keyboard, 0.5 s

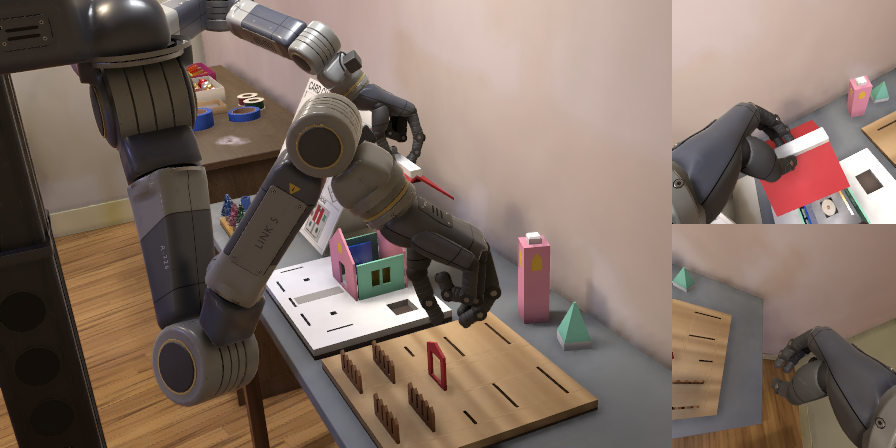R 84 413 721, -1 100 0, 100 1 -8, 14, tips 15 32 124, 24 61 125, 6 62 125, -10 41 66, -22 39 60. L 74 419 1264, 9 96 -25, -95 0 -32, 16, tips 15 -31 124, 24 -62 125, 6 -62 125, -10 -42 56, -22 -42 51. Base. Camera 635, -4 39 92, 100 9 0

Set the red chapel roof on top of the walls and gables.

L> a17 r1 s8 e21 x14 thumb 1 0 -1 index 0 1 -1 middle 1 -1 1 ring 0 -1 -2
